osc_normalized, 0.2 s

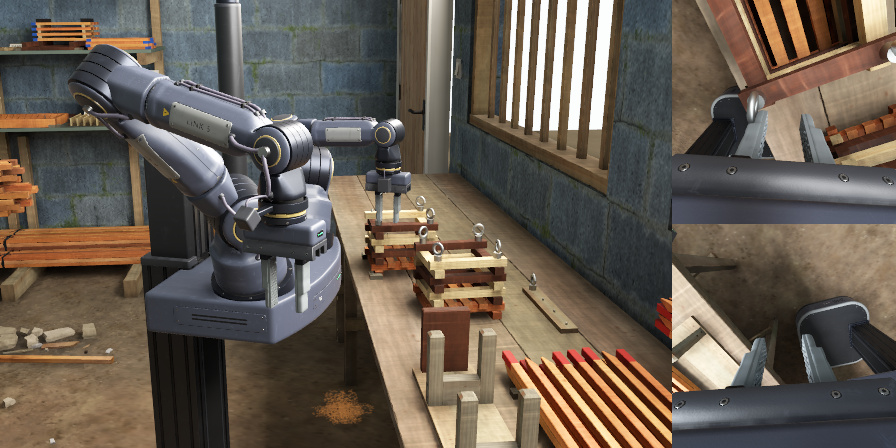R 240 -466 283, 0 0 -100, -99 16 0, 38. L 212 436 171, 0 0 -100, 100 -10 0, 34. Base. Camera 569 -1402 670, -25 93 -27, 97 26 -1

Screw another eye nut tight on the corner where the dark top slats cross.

[0.000, 0.000, 0.000, 0.000, 0.000, 0.000, 0.31, -0.058, 0.004, -0.001, 0.003, -0.004, 0.140, 0.38, 0.000, 0.000, 0.000]
